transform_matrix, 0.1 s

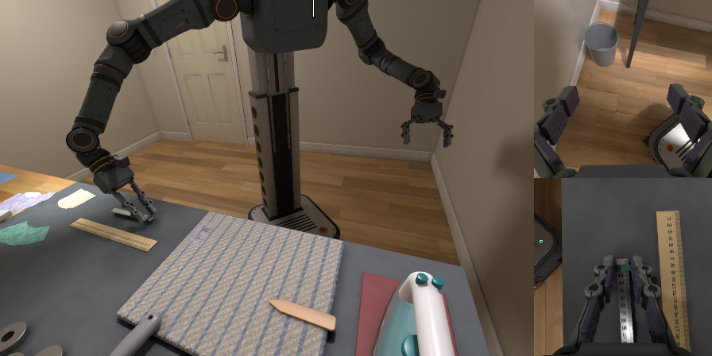R 321 -583 782, 43 38 -82, 66 -75 1, 21. L 457 276 815, 58 -47 -66, -56 -83 10, 106. Camera 931 -433 1172, -81 28 -52, 38 92 -9
right matrix: 0.610 0.663 0.435 0.321 0.544 -0.749 0.378 -0.583 0.576 0.006 -0.818 0.782; gripper: 0.021
left matrix: 0.594 -0.556 0.581 0.457 -0.313 -0.825 -0.470 0.276 0.741 0.098 -0.664 0.815; gripper: 0.106

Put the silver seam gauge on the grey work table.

right matrix: 0.616 0.662 0.427 0.313 0.543 -0.749 0.380 -0.579 0.571 -0.002 -0.821 0.771; gripper: 0.033
left matrix: 0.593 -0.556 0.582 0.457 -0.312 -0.825 -0.470 0.276 0.742 0.097 -0.663 0.815
